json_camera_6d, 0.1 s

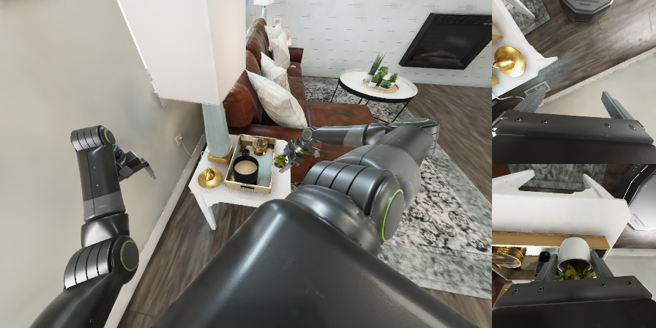R 173 5 803, -46 58 68, -1 76 -65, 62. L -381 78 569, 0 65 76, -66 57 -49, 110. Camera 1354, 0 -65 -76
{"right": {"position": [0.173, 0.005, 0.803], "rotation": [0.887, 0.312, 0.340, -0.015, 0.756, -0.654], "gripper": 0.062}, "left": {"position": [-0.381, 0.078, 0.569], "rotation": [0.753, 0.497, -0.431, -0.658, 0.569, -0.493], "gripper": 0.110}}

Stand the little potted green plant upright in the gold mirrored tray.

{"right": {"position": [0.148, -0.032, 0.828], "rotation": [0.887, 0.312, 0.340, -0.017, 0.758, -0.653], "gripper": 0.061}, "left": {"position": [-0.380, 0.078, 0.569], "rotation": [0.753, 0.498, -0.430, -0.658, 0.570, -0.492], "gripper": 0.110}}
